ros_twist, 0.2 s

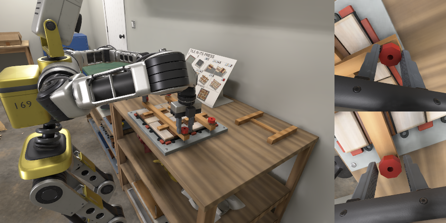R 451 -196 934, 0 0 -100, 100 -2 0, 41. L 410 157 935, 0 0 -100, 54 84 0, 33. Base. Camera 93 -768 1364, 39 80 -46, 90 -43 2

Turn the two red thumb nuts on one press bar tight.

right_twist: {linear: {x: 0.004, y: -0.003, z: 0.000}, angular: {x: 0.02, y: -0.01, z: 2.17}}
right_gripper: {position: 0.042}
left_twist: {linear: {x: 0.000, y: 0.000, z: 0.000}, angular: {x: -0.03, y: 0.03, z: 2.21}}
left_gripper: {position: 0.048}
cmd_vel: {linear: {x: 0.000, y: 0.000}, angular: {z: 0.00}}
